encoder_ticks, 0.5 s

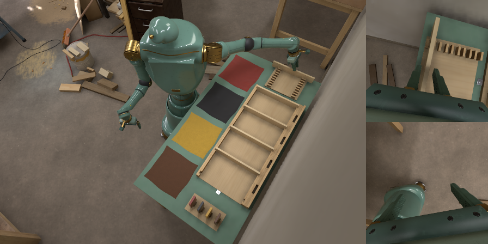R joints 3 -3 18 105 135 125 117, 342 -329 722, 0 0 -100, 0 -100 0, 110. L joints -49 36 92 55 91 -85 -6, -123 805 886, 19 33 -92, 88 -47 1, 28. Torso joints 340. Base. Camera 1109 302 2396, -44 -14 -89, -12 99 -9
2080,2019,2258,3244,3581,3474,3380,110,1486,2455,3093,2669,3088,1075,1985,28,340,0,0,2048

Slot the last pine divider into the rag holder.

2080,2019,2258,3245,3581,3474,3380,110,1503,2458,3081,2646,3072,1097,1963,28,340,0,0,2048
